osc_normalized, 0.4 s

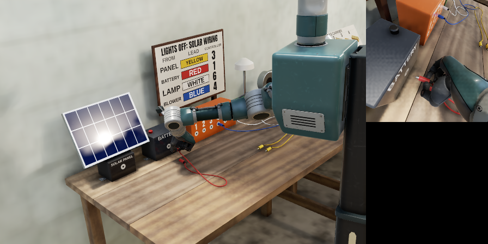R 646 -196 36, 37 7 -92, -24 -95 -18, 1, tips 18 34 106, 19 57 108, 6 44 64, -10 43 57, -22 42 52. Base. Camera -241 1016 770, 53 -76 -37, -83 -54 -8

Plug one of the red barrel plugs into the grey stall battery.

[0.036, -0.012, 0.002, 0.003, 0.008, -0.035, 1.00, 0.000, 0.000, 0.000, 0.000, 0.000, 0.000, 0.000, 0.000, 0.000, 0.000, 0.000, 0.000, 0.000, 0.000, 0.000, 0.000, 0.000, 0.000]
